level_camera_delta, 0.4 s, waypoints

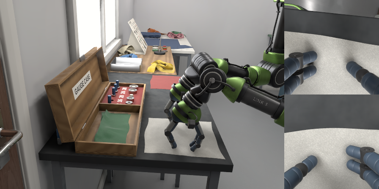R 159 446 872, 1 100 1, 100 -1 -5, 41, tips 0 -29 146, 12 29 146, -12 29 146. L 148 447 702, 1 100 0, -100 1 6, 42, tips 0 30 145, 12 -29 147, -12 -29 147. Base. Camera 464, 1 36 93, 100 -3 0

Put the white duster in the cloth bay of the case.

R507502500500500499492t500501500i500493501m500493501 L506501500500500500487t500494500i500507500m500507500 B500500500
